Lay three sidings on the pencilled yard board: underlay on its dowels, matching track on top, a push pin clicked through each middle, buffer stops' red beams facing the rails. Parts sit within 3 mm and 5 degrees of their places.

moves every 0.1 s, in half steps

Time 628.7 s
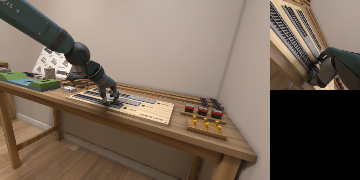C516 R480553373533594488544497590013t517526607i518565608m506544565e394464302

Rt499494500i499506500
Ri499507499m500500504
Rt500498499m500500506
Rm500500506
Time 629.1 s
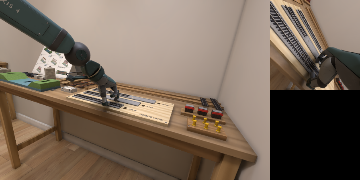C516 R480553373533594488544497590022t516520607i517572608m506544568e394463302

Rm500500505
hold
Rm500500502
hold
Rm500500501
R500498500
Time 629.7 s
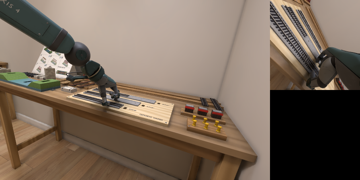C516 R480553373533594488544497590023t516521606i517573607m506544574e394463302

R500486500
R498472501503502501500
R489456504504506505500
R476448510507510508500
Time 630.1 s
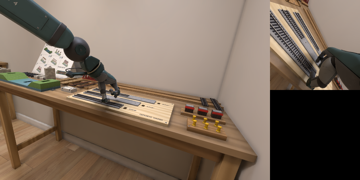C516 R480548374532594489545496589023t516521606i517573607m506544574e393459301

R461452516513514512500
R451464517517520517500
R447470519519522520500
R445474520517522521500
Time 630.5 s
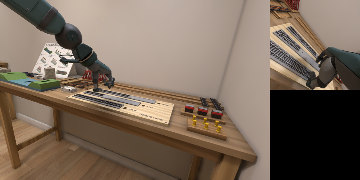C516 R470540377520598496557491582023t516521606i517573607m506544574e389448302

R445474518517522521500
R444474516519524520500
R444474516519524520500
R445476513516522519500
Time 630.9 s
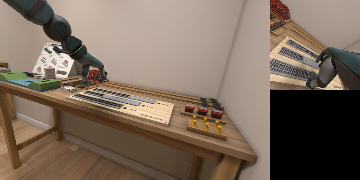C516 R458535381506600507571491570023t516521606i517573607m506544574e384439302

R453480512514518518500
R463484510510514513500
R479490506506508509500
hold
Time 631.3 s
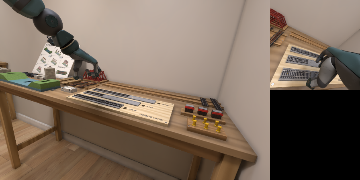C516 R450531383498599514579493561023t516521606i517573607m506544574e380434301

hold
R500500500500500500500
hold
B503500497
B509500493
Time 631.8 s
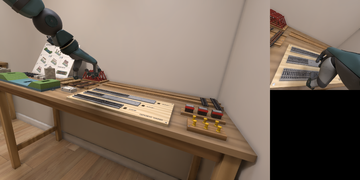C516 R450531383497599515579493561023t516521606i517573607m506544574e380434301

B517500487
B525500483
B531499477
R502500499 B537499473
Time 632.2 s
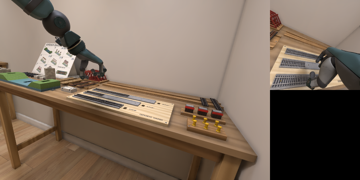C516 R457531386498599515582493557023t516521606i517573607m506544574e383434308

B543499468
B550499465
B555498459
B560498455
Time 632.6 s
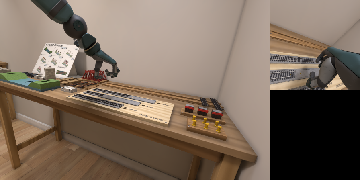C516 R472531392500599515587493548023t516521606i517573607m506544574e390434322

B563497452
B567497450
R502500499 B570497447
B573496446
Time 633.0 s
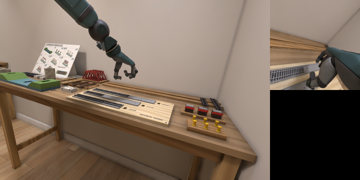C516 R493531398502599514593493535023t516521606i517573607m506544574e402434340

B575496443
B577496444
R501502501 B576496445
B576496443
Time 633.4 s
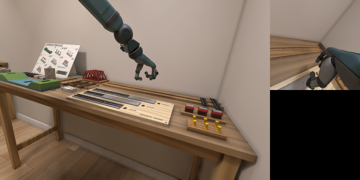C516 R519531400504599514598493519023t516521606i517573607m506544574e419434358

B575496444
B574496445
B572496446
B569496449
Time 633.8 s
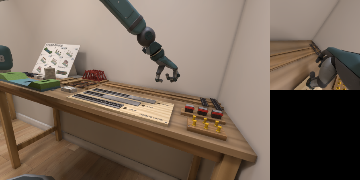C516 R544531398506599513600493503023t516521606i517573607m506544574e439434373

B565497453
B561497456
B556497459
B552497462
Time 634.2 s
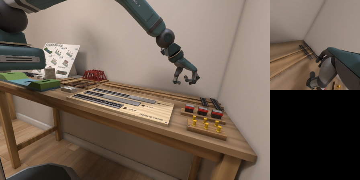C516 R564531393508599512599493490023t516521606i517573607m506544574e456434383

B546498468
R499498502 B540498473
B533499476
B526499481
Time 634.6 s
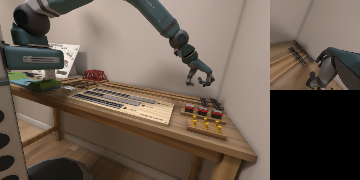C516 R577531389509599511598493481023t516521606i517573607m506544574e469434388

R497500501 B520499487
B513499492
B506499497
hold
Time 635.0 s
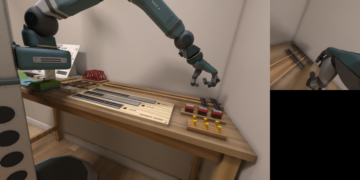C516 R582531389509599511597493479023t516521606i517573607m506544574e473434390

hold
hold
R502500501
hold
